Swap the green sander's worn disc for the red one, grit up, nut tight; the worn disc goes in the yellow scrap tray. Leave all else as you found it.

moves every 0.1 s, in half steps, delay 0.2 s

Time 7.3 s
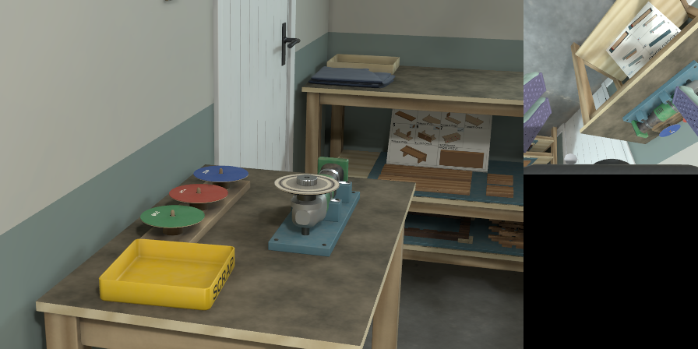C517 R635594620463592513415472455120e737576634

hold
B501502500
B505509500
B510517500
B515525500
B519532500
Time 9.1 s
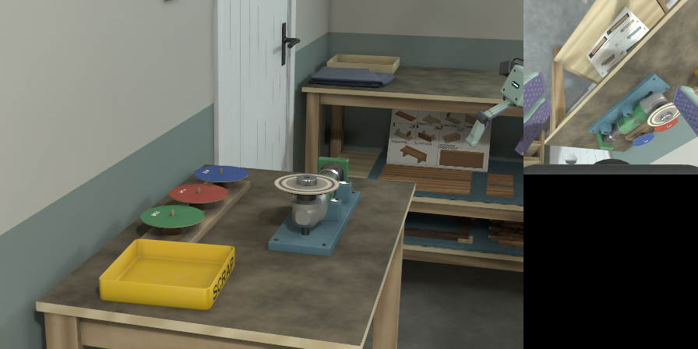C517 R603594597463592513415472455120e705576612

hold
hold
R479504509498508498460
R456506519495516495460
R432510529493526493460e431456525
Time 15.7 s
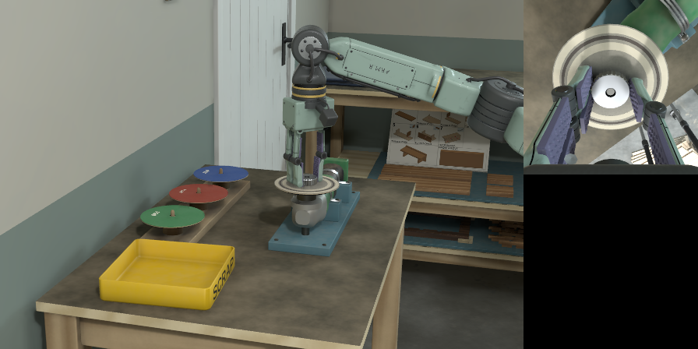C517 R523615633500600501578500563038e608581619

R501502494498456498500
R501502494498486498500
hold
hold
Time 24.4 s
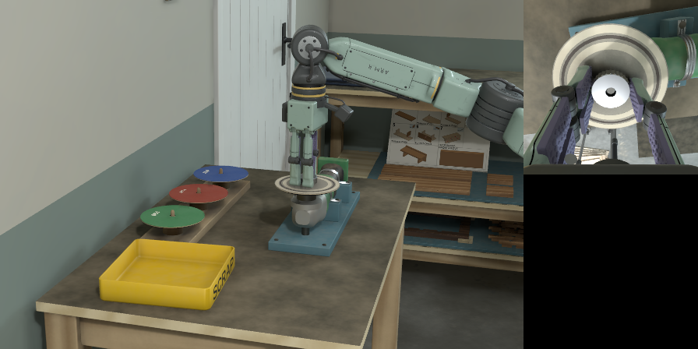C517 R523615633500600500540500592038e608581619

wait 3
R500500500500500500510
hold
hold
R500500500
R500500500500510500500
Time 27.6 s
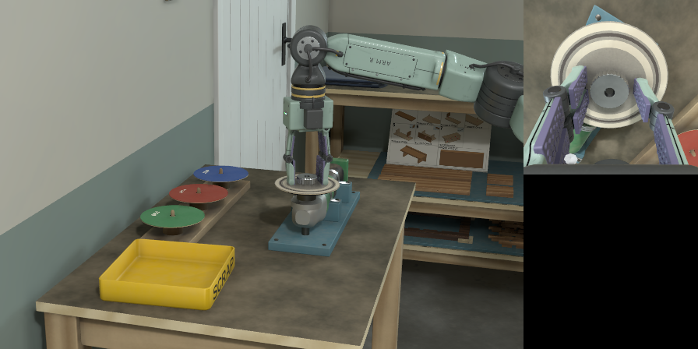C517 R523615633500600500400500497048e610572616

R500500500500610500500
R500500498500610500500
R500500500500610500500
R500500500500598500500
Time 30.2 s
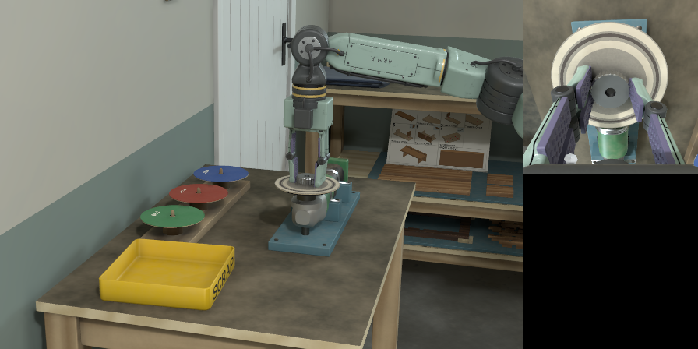C517 R523615633500600500401500510038e610572616

R498500498500390500500
R498500498500390500500
R498500498500392500500
R496500499500390500500
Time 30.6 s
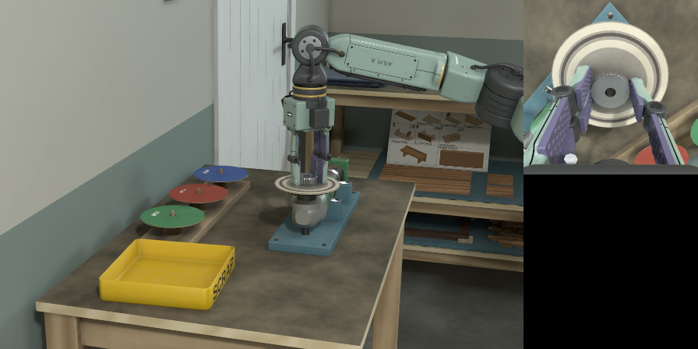C517 R523615633500600500418500443038e610574617

R496500499500392500500
R498500498500392500500
R498500498500390500500
R497500496500388500500
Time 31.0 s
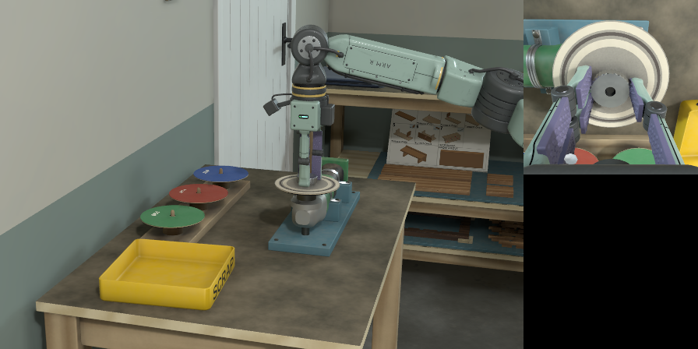C517 R523615633500600500493500400038e609576618

R495500497498392500500
R495500497498390500500
R497500496498390500500
R497500496498392500500
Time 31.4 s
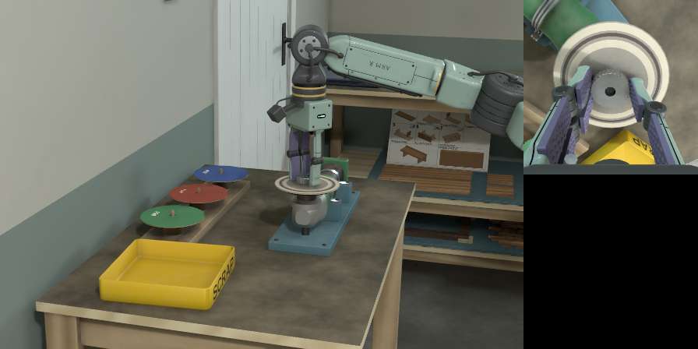C517 R523615633501600500560500420038e609578618

R497500496498390500500
R497500496498388500500
R497500496498390500500
R497500496500390498500
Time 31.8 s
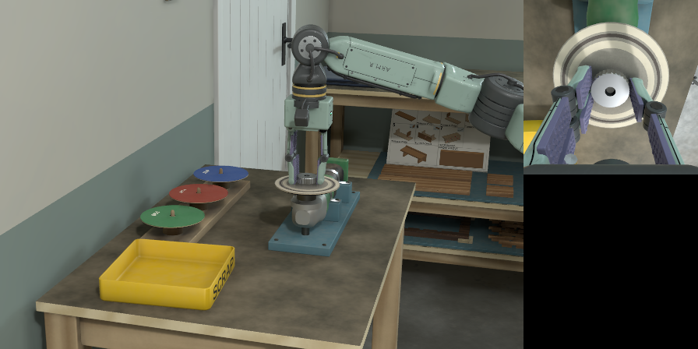C517 R523615633500600501600500497038e609579619

R497500496500390498500
R497500496500390498500
R497500496500400500500
R497500496500438500500
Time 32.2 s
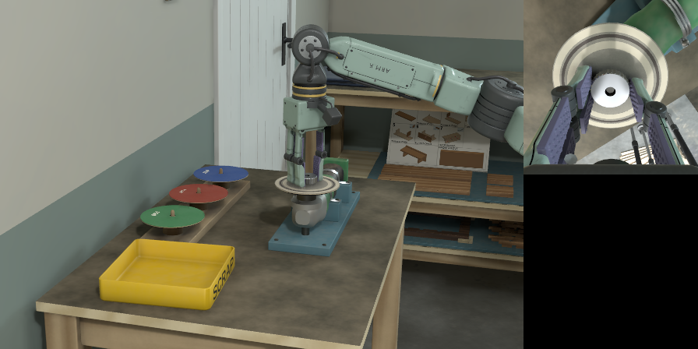C517 R523615633500600500571500570038e608581619

hold
hold
R500500500
hold
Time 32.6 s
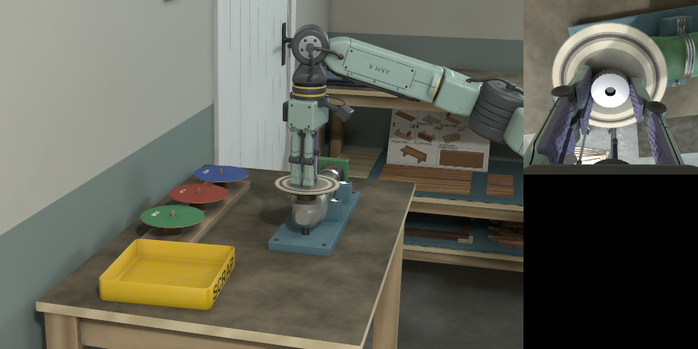C517 R523615633500600500541500591038e608581619

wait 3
R500500498500500500510
hold
R500500500
hold
R500500500500520500500
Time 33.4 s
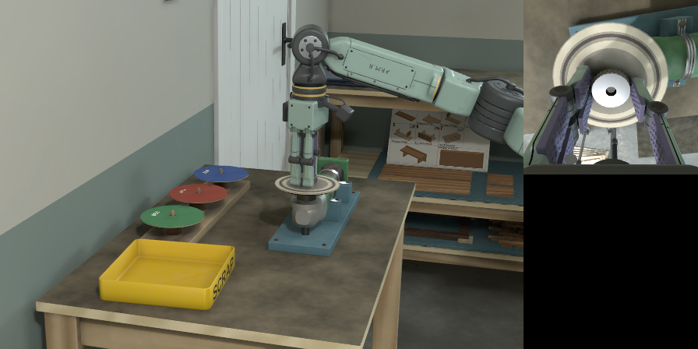C517 R523615633500600500540500591043e608581619

R498500498500562500500
R497500496500596500500
R500500498500610500500
R500500498500610500500
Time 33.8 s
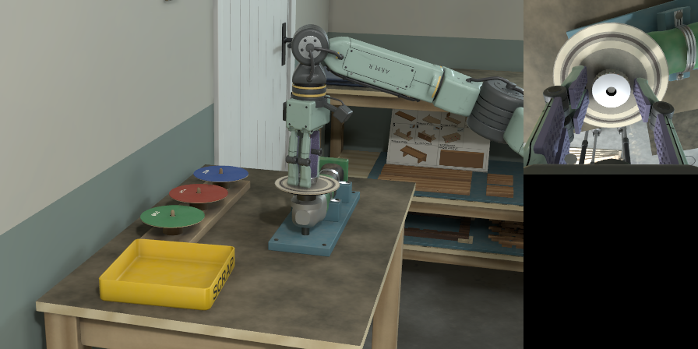C517 R523615633500600500565500576048e608580618

R500498500500608500500
R500498500500608500500
R500500500500610500500
R500500500500610502500
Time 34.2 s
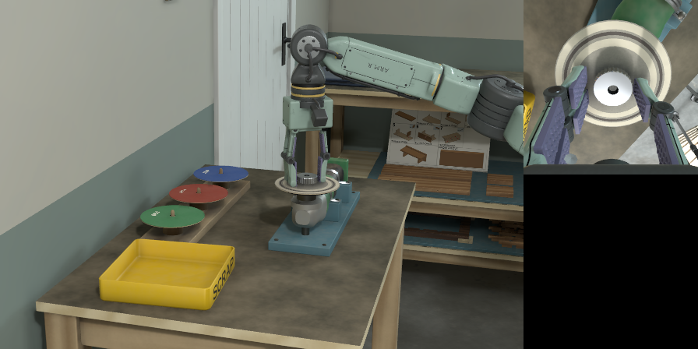C517 R523615633500600500600500505048e608579618

R500500500500608502500
R500500500500610500500
R500500500498608500500
R500500500500610500500
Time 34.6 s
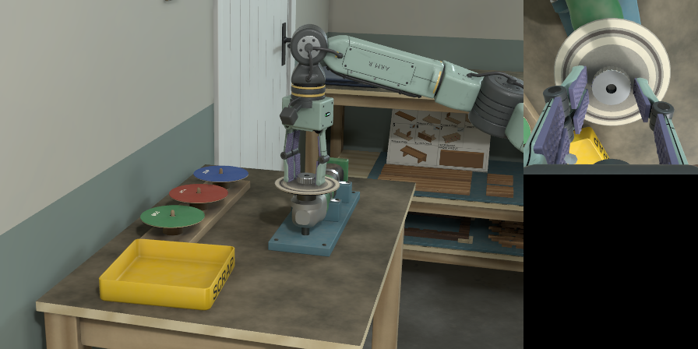C517 R523615633500600500573500432048e608577618

R502500500500610500500
R500500500500610500500
R500500502500610500500
R500500500500610500500
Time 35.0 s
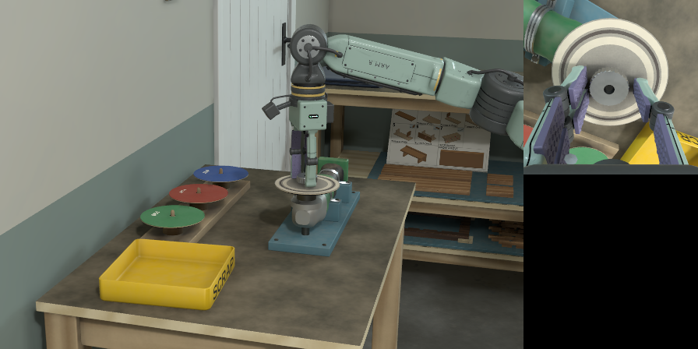C517 R523615632500600500502500400048e609576617

R500500498500608502500
R500500500502608500500
R500500500500608500500
R500500500500610500500
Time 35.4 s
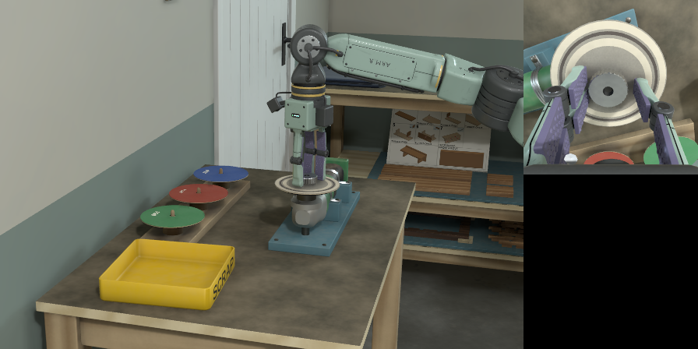C517 R523615632500600500436500423048e610574617

R500500500500608500500
R500498500500608500500
R500500500500610500500
R500500502500608500500
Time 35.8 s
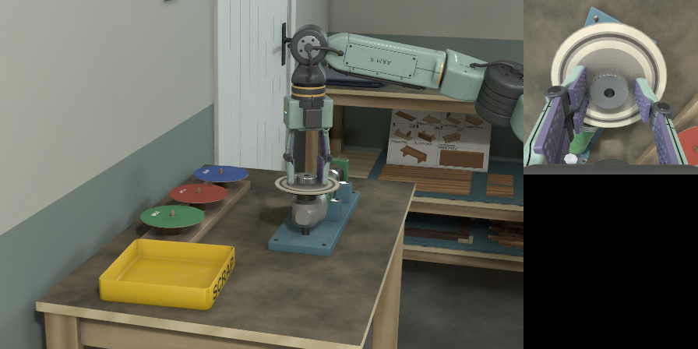C517 R523615632500600500400500503048e610571616

R500500500500608500500
R500500500500610500500
R500500498500610500500
R500500500502590500500
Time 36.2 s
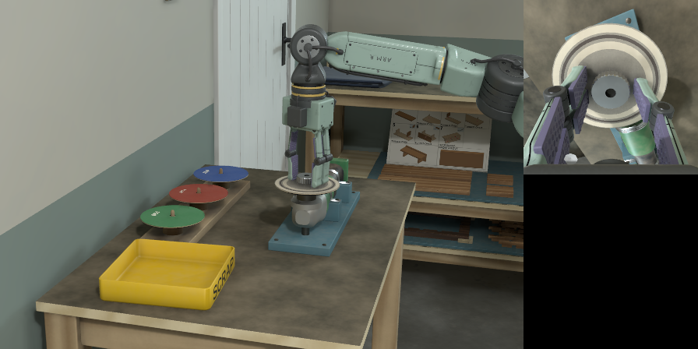C517 R523615633500600500432500574048e610569614

R500500500500546500500
hold
hold
R500500500500500500500
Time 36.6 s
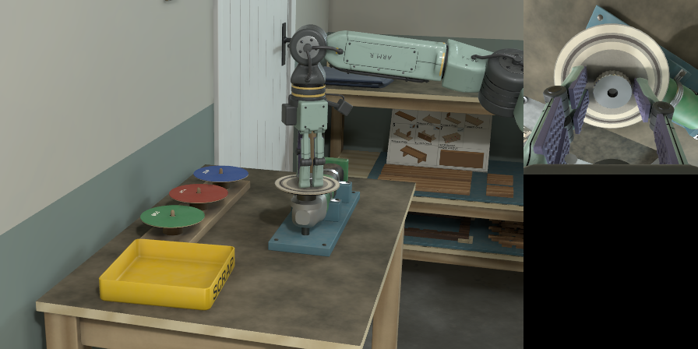C517 R523615633500600500477500597048e610567614

hold
hold
R500500500500500500481
hold
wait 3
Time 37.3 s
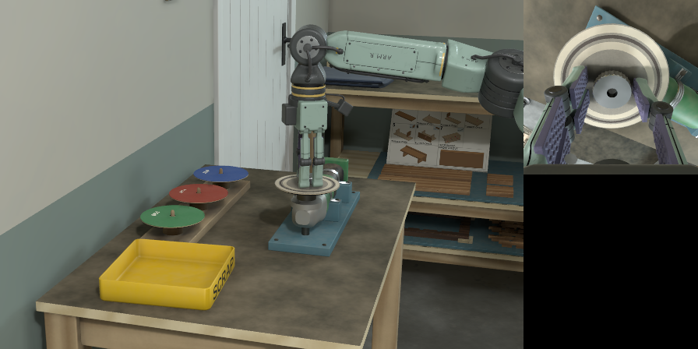C517 R523615633500600500478500597042e610567614

hold
hold
hold
R501500496500478500500
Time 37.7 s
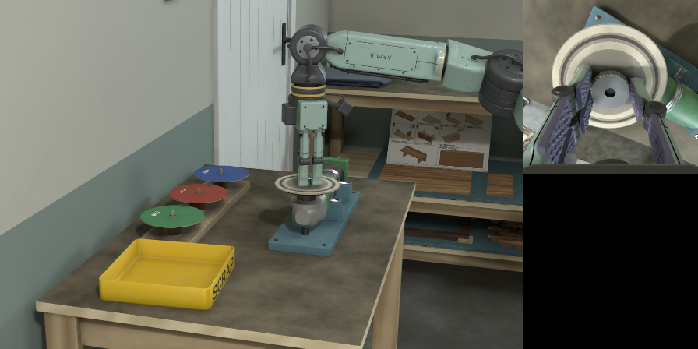C517 R523615633500600500478500597038e610567614

R501498496500436500500
R499498496500404500500
R499498496500392500500
R500498498500390500500
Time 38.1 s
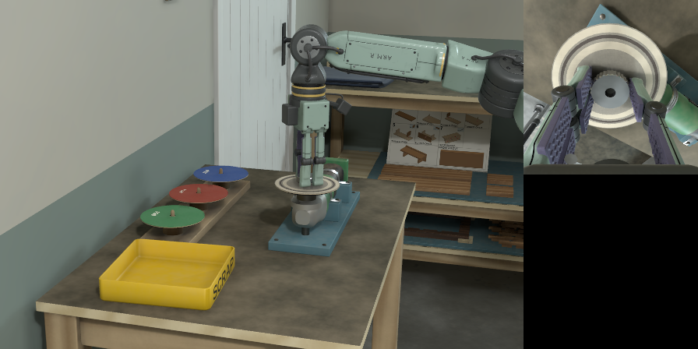C517 R523615633500600500450500587038e610568614

R500498498500388500500
R500498498500388500500
R500498498500388500500
R498498498500388500500
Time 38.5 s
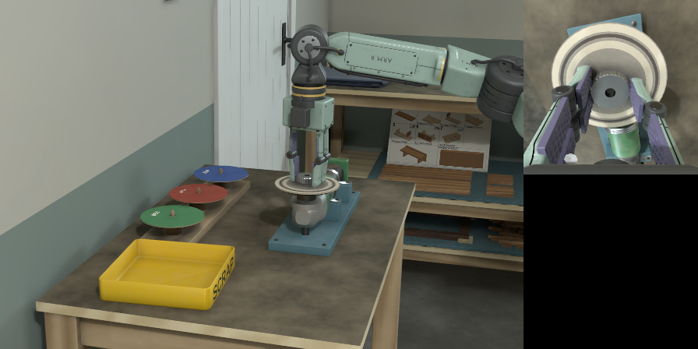C517 R523615633500600500406500535038e610570615

R498498498500386500500
R498498498500386500500
R498498498500388500500
R496498499500390500500
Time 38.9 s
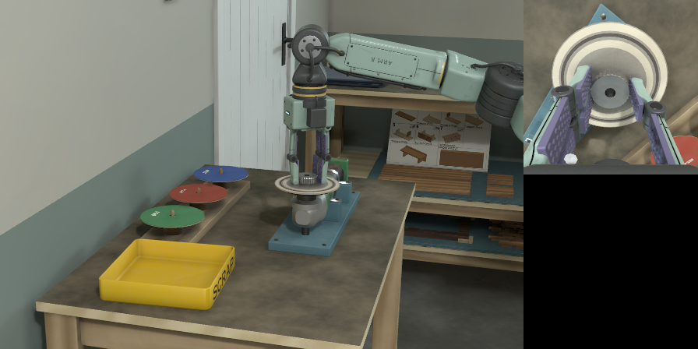C517 R523615633500600500415500447038e610574617

R496498499500390500500
R496498499500390502500
R496498499500390502500
R495498497500388502500
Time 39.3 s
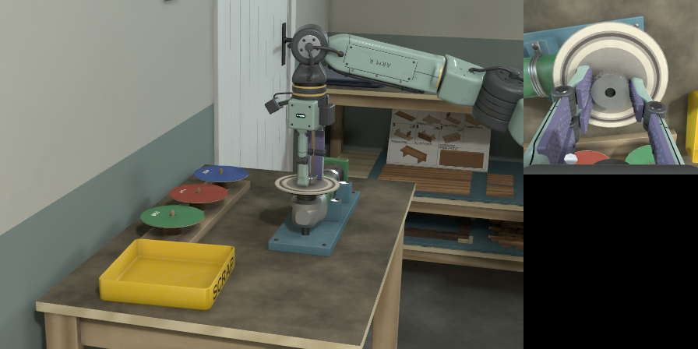C517 R523615633501600500470500405038e609575617

R495498497500388502500
R495498497498388500500
R495498497498390500500
R495498495498390500500
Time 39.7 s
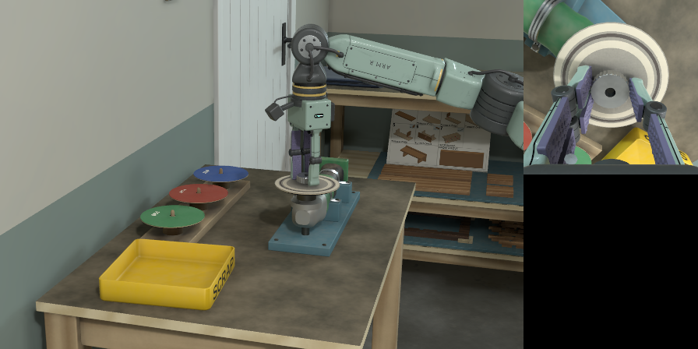C517 R523615633501600500548500412038e609577618

R495498495498388500500
R495498495498388500500
R495498495498388500500
R497498494498386500500
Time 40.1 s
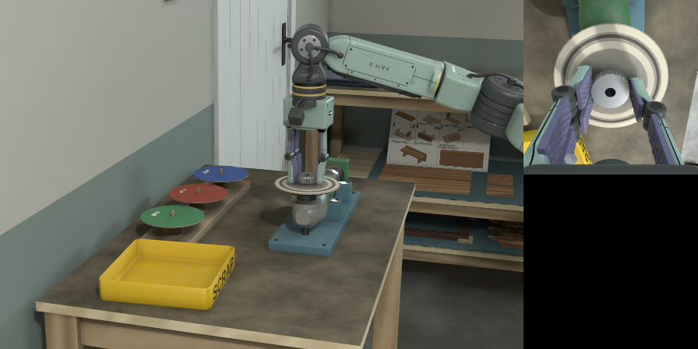C517 R523615633500600501598500482038e609579618

R497498494498390498500
R497498494498390498500
R497498494500390500500
R499498494500408500500
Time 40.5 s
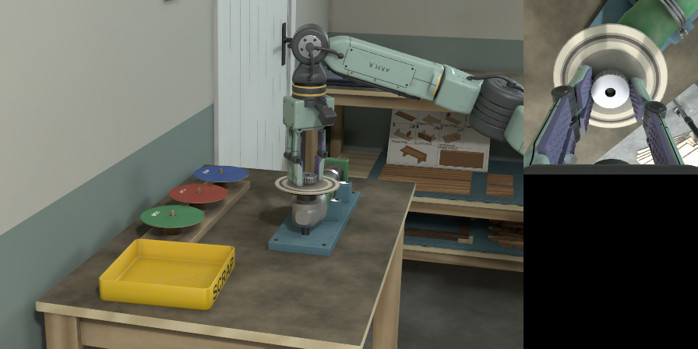C517 R523615633500600500581500559038e608580618

R499498494500452500500
hold
R499498494500496498500
hold
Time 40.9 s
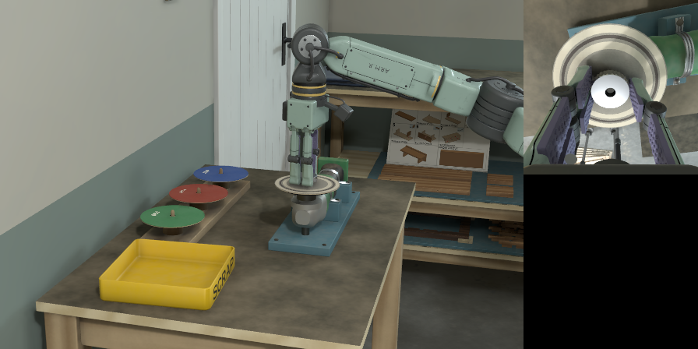C517 R523615633500600501542500591038e608581619

hold
R500500500500500500500
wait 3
R500500498500500500510
hold
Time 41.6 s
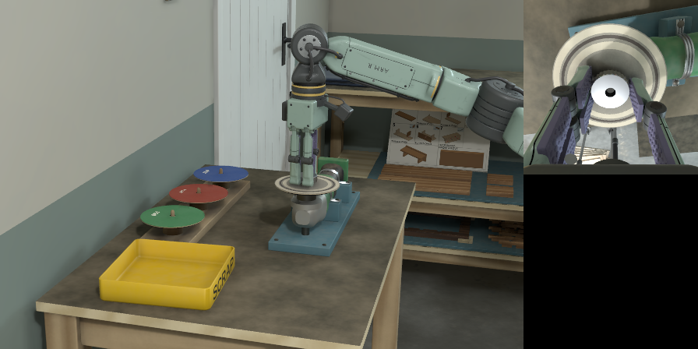C517 R523615633500600500541500591038e608581618

hold
hold
R500500500500514500500
R500498498500554500500
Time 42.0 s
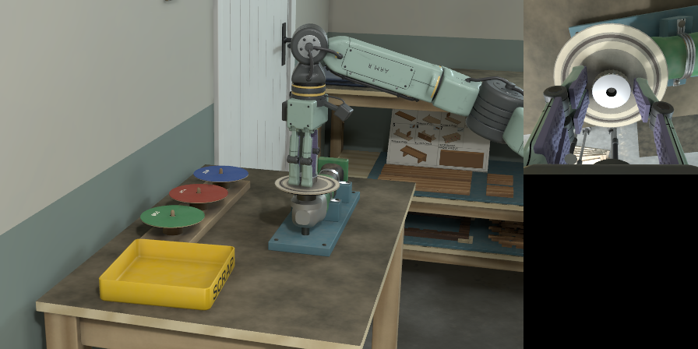C517 R523615633500600500541500591048e608581618

R499498496500592500500
R499500496500610500500
R500500498500612500500
R500500500500612500500
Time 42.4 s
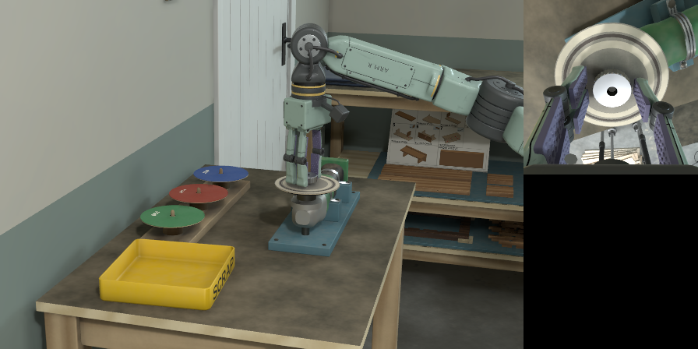C517 R523615633500600500577500563048e608580618

R500500502500612500500
R500500500500610500500
R500498500500612502500
R500500500500614502500
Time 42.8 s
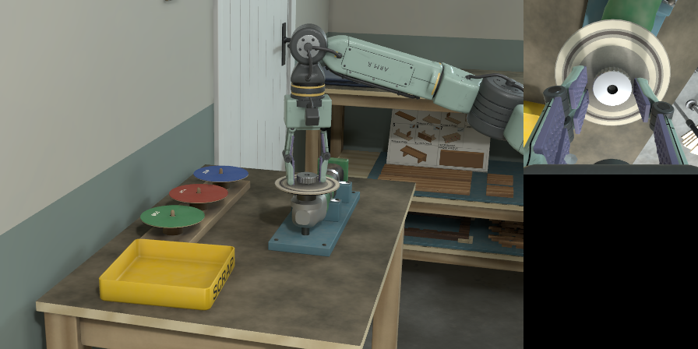C517 R523615633501600500600499496048e608579618

R500500500500610500500
R500500500500610500500
R500500500500612500500
R502500500500614500500
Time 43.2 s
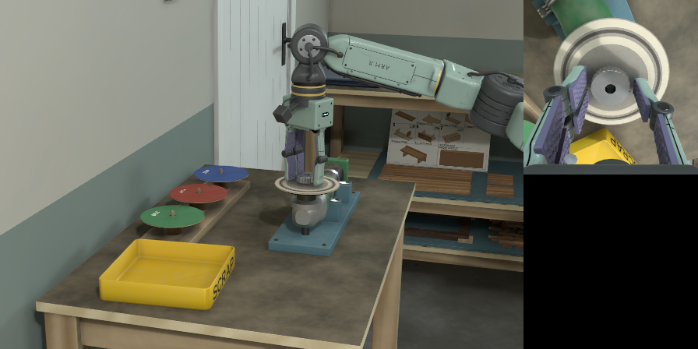C517 R523615632500600500565500424048e608577618

R500500500500610500500
R500500500500610500500
R500500500500612502500
R500498500500612502500
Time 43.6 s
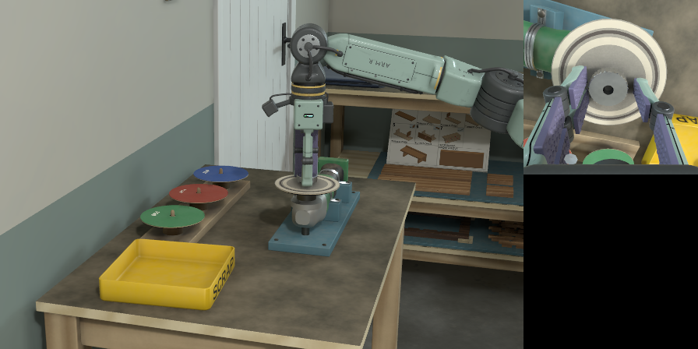C517 R523615633500600500478500402048e609575617

R500500500500600500500
R500500500500558500500
hold
hold
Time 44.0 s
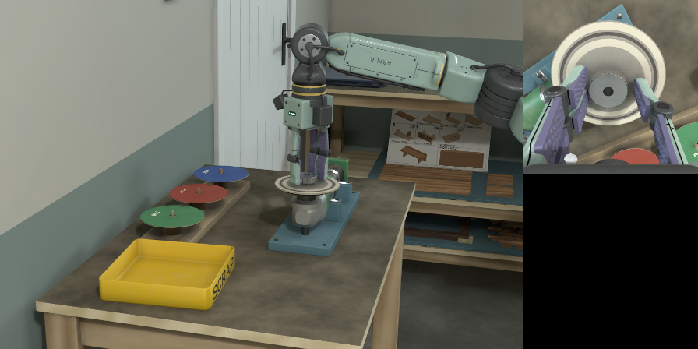C517 R523615632500600500418500443048e610573616

hold
R500500500500500500481
hold
hold
hold
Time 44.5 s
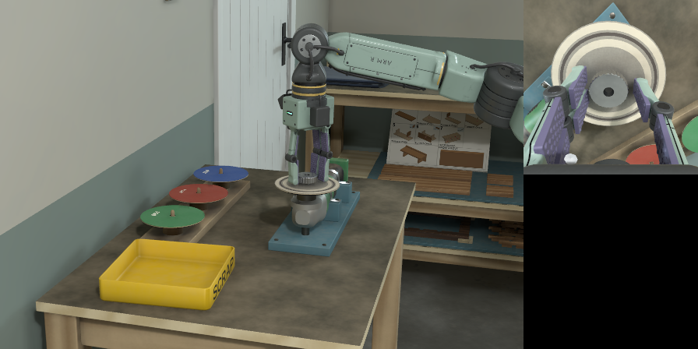C517 R523615632500600500416500445046e610573617

hold
hold
hold
hold
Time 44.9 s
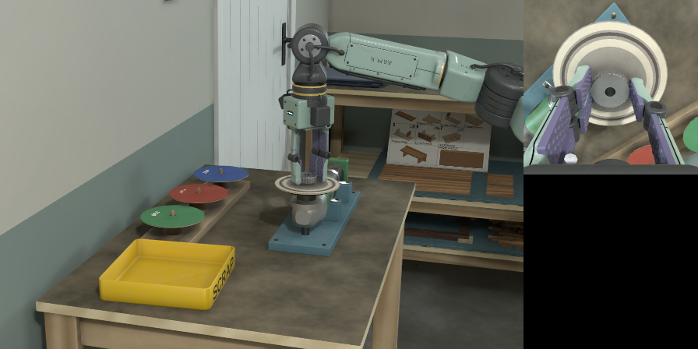C517 R523615633500600500416500445038e610573617

R498500498500486500500
R498500498500444500500
R496500499500406500500
R496500499500390500500
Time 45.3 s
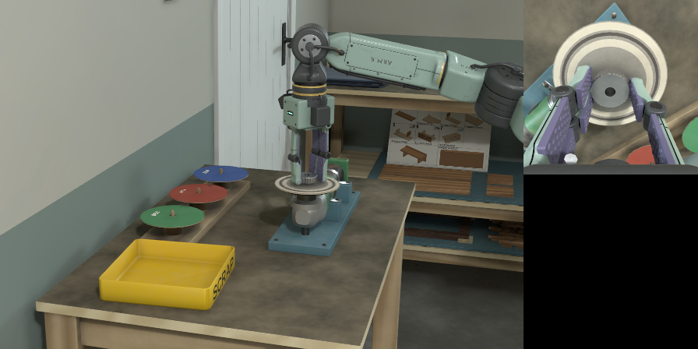C517 R523615633500600500421500439038e610574617

R496500499500386500500
R496500499500384500500
R496500499500384500500
R495500497498384502500
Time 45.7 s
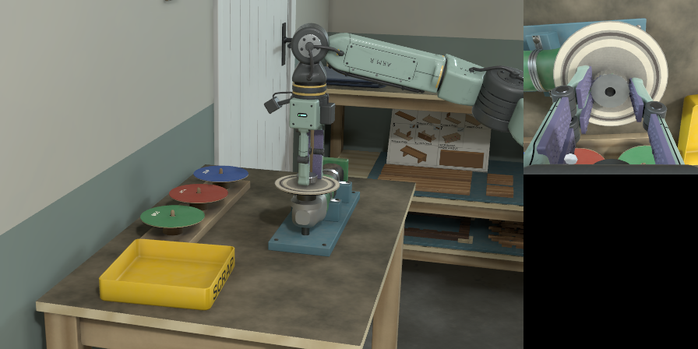C517 R523614633500600500477500403038e609575617

R495500497498384502500
R495500497498384500500
R495500497498386500500
R495500497498388500500
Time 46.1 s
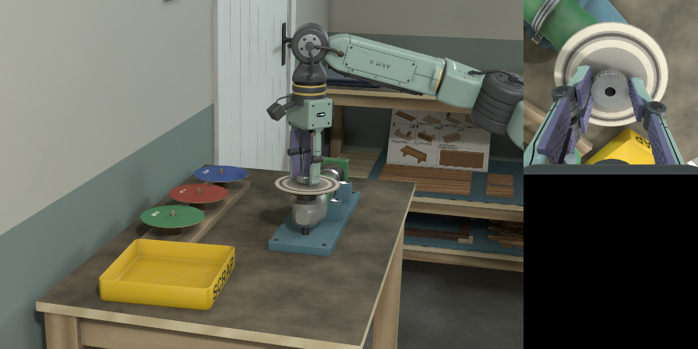C517 R523614633500600500566500425038e609577618

R495500495498388500500
R495498495498386500500
R495498495498386500500
R497496494498384500500
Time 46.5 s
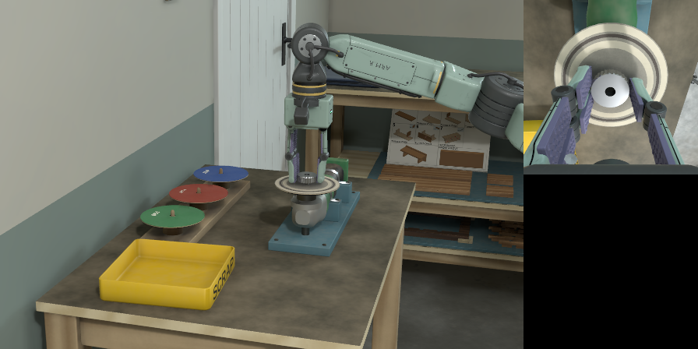C517 R523614633500600501600500496038e609579618

R497494494500382500500
R497494494500386498500
R497492494500398498500
R497494494500442500500
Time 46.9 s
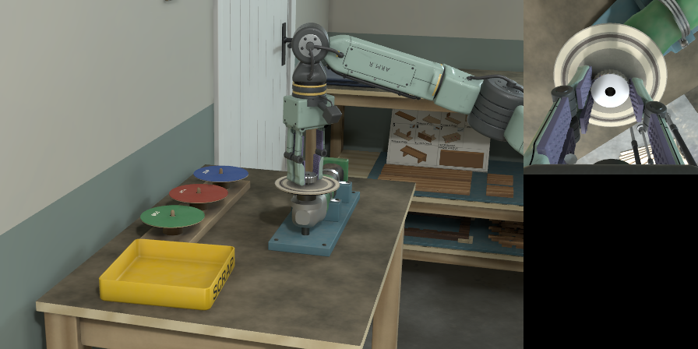C517 R523614633500600501570500572038e608580618

R497498496498480500500
R497498496498496500500
hold
R499496496
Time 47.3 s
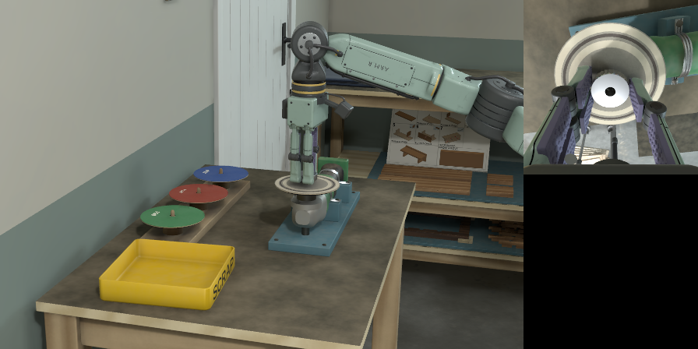C517 R523614633500600500540500591038e607580618

R499484496500506502500
R502474486500514500500
R508474462500524500500
R514484437500532500500
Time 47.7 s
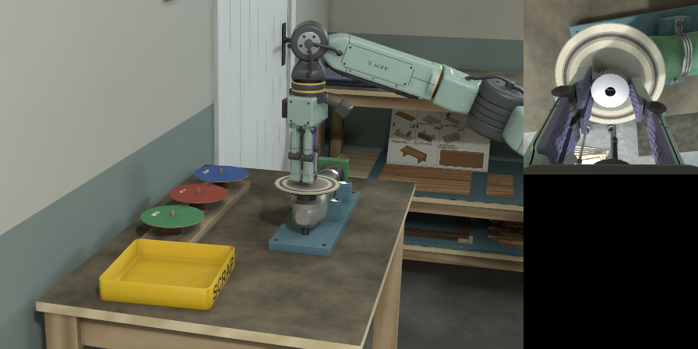C517 R523612632500600500543500590038e607579617

R518496422500536500500
R521502414498538500500
R521506414498538500500
R520510420498536498500
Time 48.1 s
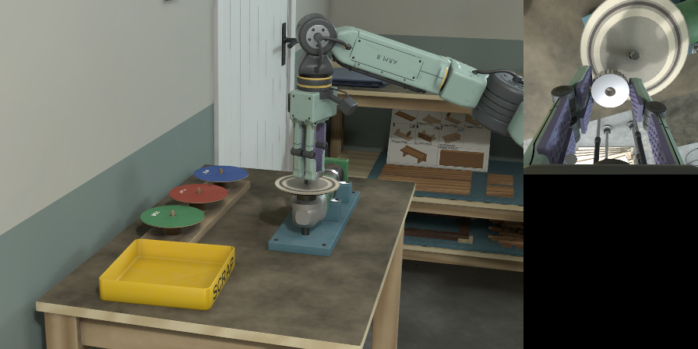C517 R526609619500600501563499578038e612577620

R517518428498536498500
R515530439498536500500
R513544453498538500500
R509558466498538500500
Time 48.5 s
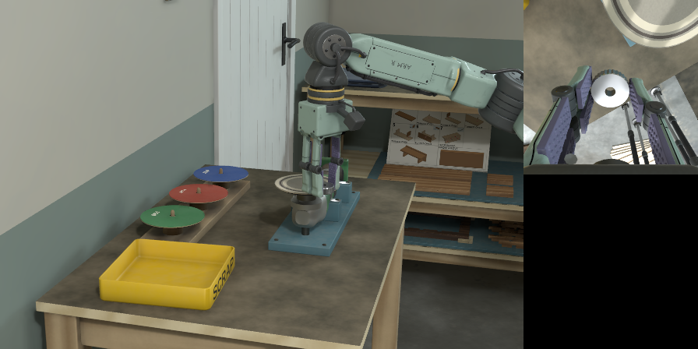C517 R530612602500600501582499558038e615577621

R503572481498536500500
R501582492498536500500
R502586498500536500500
R500584500500536500500
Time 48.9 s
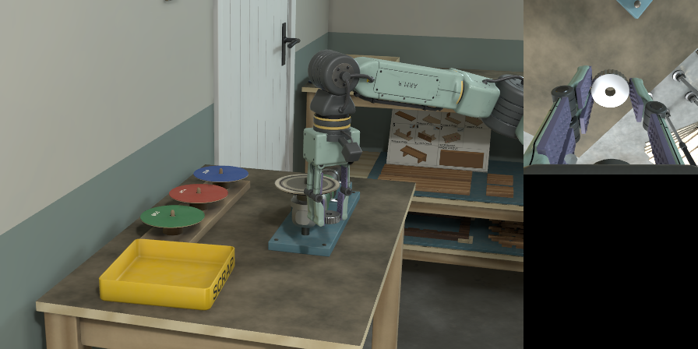C517 R531626596500600500594500534038e616582623

R500574500500528500500
R500560500500518500500
R500538500
R500516500500502502500
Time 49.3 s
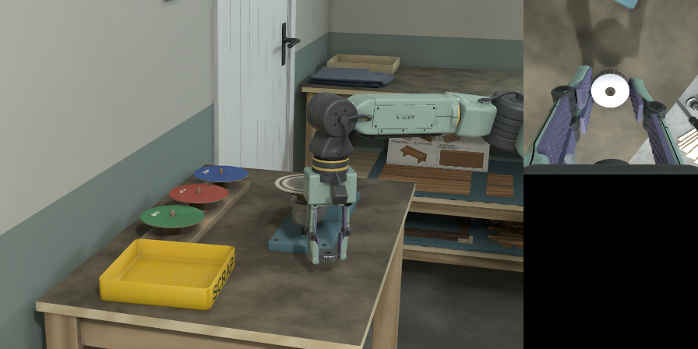C517 R531643596501600500599499511038e616589625

hold
hold
R500500500
hold
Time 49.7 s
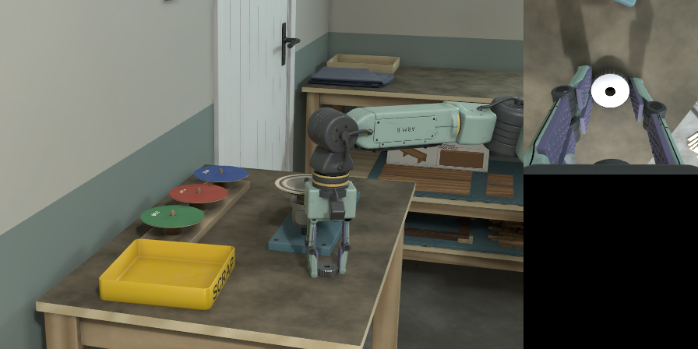C517 R531646596500600500600500509038e617590626

hold
hold
hold
R500500500500500500510
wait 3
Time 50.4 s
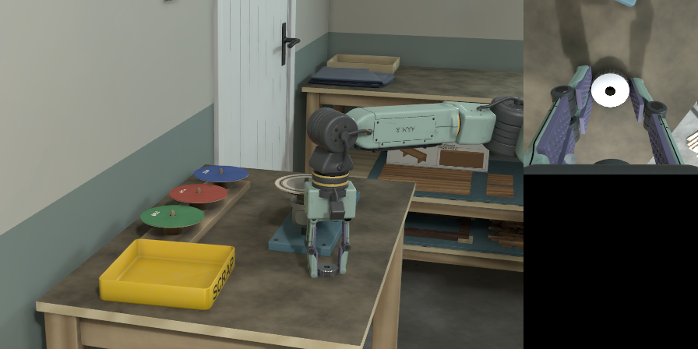C517 R531646596500600500600500509044e617590626

R500496500499500504500
R500486500498500512500
R500474500497500521500
R500462502499500529500
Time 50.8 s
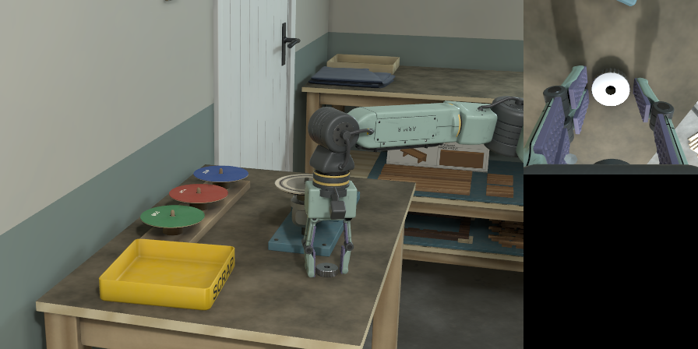C517 R531646596498600500600502509048e617590626

R507462507497500535500
R518464513496500537500
R525472518496500535500
R530476524497500535500
